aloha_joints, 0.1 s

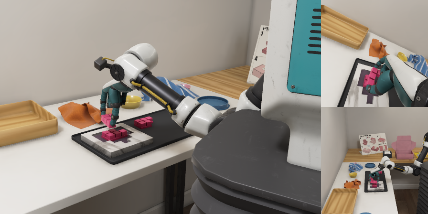R joints 24 -2 93 -14 -79 34, 570 -242 82, 11 15 -98, 85 -53 1, 39, tips 15 10 124, 15 82 125, 6 45 63, -10 42 56, -22 41 51. Torso joints 359. Base. Camera -33 563 468, 45 -83 -33, -88 -48 3
[0.420, -0.043, 1.632, -0.243, -1.371, 0.588, 0.40, 0.015, 0.010, 0.124, 0.015, 0.082, 0.125, 0.006, 0.045, 0.063, -0.010, 0.042, 0.056, -0.022, 0.041, 0.051, 0.359, 0.000, 0.000, 0.000]

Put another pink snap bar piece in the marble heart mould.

[0.444, -0.029, 1.574, -0.103, -1.319, 0.423, 0.25, 0.016, 0.027, 0.122, 0.016, 0.064, 0.124, 0.006, 0.045, 0.063, -0.010, 0.042, 0.056, -0.021, 0.041, 0.051, 0.359, 0.000, 0.000, 0.000]
